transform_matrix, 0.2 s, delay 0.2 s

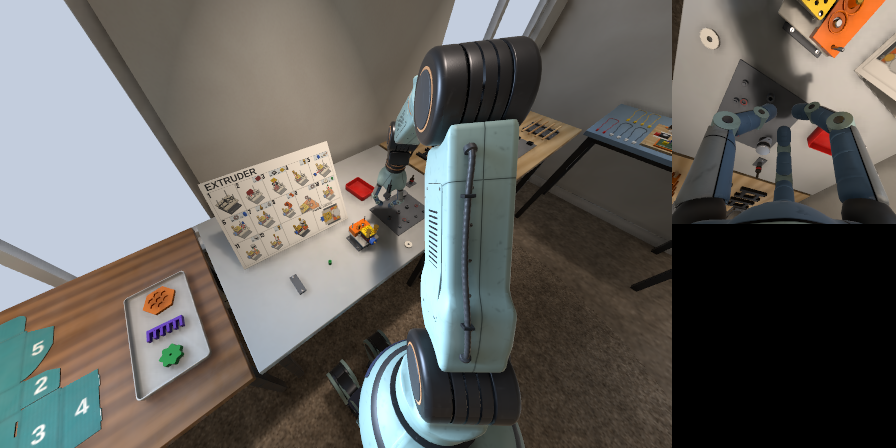R 386 -311 895, 2 -2 -100, 100 8 2, 23, tips 0 -18 147, 16 9 147, -18 10 147. Base. Head -36 51. Camera 37 165 1463, 51 -37 -78, -59 -81 0
matrix: -0.082 0.996 0.020 0.386 0.996 0.083 -0.024 -0.311 -0.025 0.018 -1.000 0.895; gripper: 0.023; thumb: 0.000 -0.018 0.147; index: 0.016 0.009 0.147; middle: -0.018 0.010 0.147
base: 0.000 0.000 0.000
head: -0.630 0.891

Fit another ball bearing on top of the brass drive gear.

matrix: 0.464 0.886 0.003 0.376 0.886 -0.464 -0.026 -0.367 -0.022 0.015 -1.000 0.878; gripper: 0.011; thumb: 0.000 -0.012 0.144; index: 0.009 0.006 0.143; middle: -0.011 0.007 0.144
head: -0.628 0.891
